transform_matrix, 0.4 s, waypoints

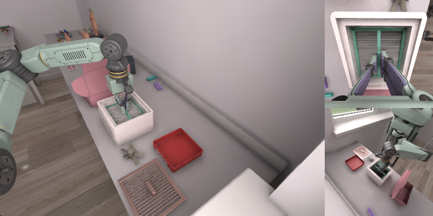R 652 52 90, 0 0 -100, -99 17 0, 7. Camera 391 -431 534, 54 54 -64, 72 -69 2
matrix: -0.169 -0.986 -0.005 0.652 -0.986 0.169 0.001 0.052 -0.001 0.005 -1.000 0.090; gripper: 0.007

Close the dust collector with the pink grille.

matrix: -0.169 -0.986 -0.004 0.653 -0.986 0.169 0.001 0.052 0.000 0.004 -1.000 0.088; gripper: 0.025
